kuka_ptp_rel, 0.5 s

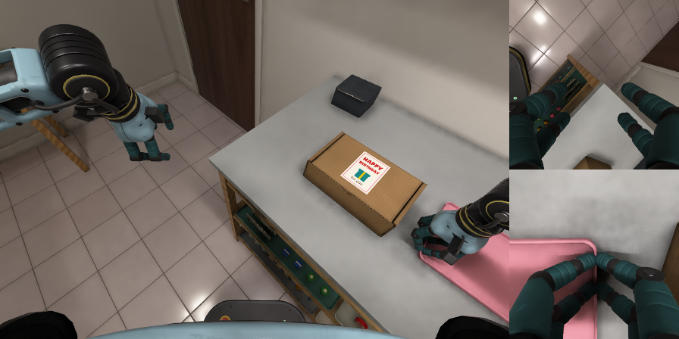R joints 29 109 -60 132 -100 56 166, 288 -404 818, 2 -2 -100, 70 72 0, 0, tips 19 -5 129, 19 8 130, -19 8 130, -19 -5 130. L joints 98 64 -88 127 -99 86 63, 451 210 992, 34 0 -94, 94 0 34, 54, tips 19 35 131, 19 -35 131, -19 -35 131, -19 35 131. Torso joints 656. Base. Head 1 55. Camera 125 0 1346, 58 1 -82, 1 -100 0

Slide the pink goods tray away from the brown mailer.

R: PTP_REL {A1 0.24, A2 -1.57, A3 1.20, A4 -7.62, A5 4.17, A6 1.44, A7 -7.26}
R: SET_index({index_x 0.0, index_y -1.6, index_z -1.8})
R: SET_middle({middle_x 0.0, middle_y -1.0, middle_z -1.0})
R: SET_ring({ring_x 0.0, ring_y 1.6, ring_z -1.6})
L: PTP_REL {A1 0.00, A2 0.02, A3 0.00, A4 0.05, A5 -0.02, A6 0.00, A7 0.03}
L: GRIP(54.9)
